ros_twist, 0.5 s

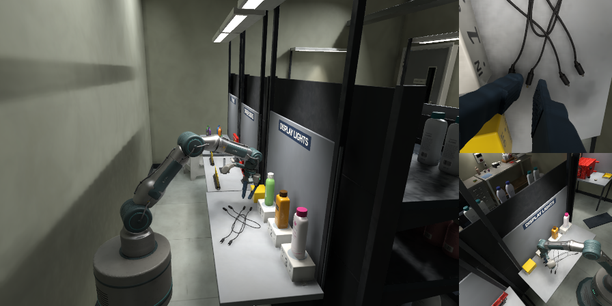R 614 -181 91, -6 15 -99, -42 89 16, 19. Base. Camera -543 -1043 776, 73 62 -29, 65 -76 2

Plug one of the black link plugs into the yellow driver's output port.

twist: {linear: {x: 0.000, y: 0.000, z: -0.027}, angular: {x: 0.00, y: 0.00, z: 0.00}}
gripper: {position: 0.019}
cmd_vel: {linear: {x: 0.000, y: 0.000}, angular: {z: 0.000}}
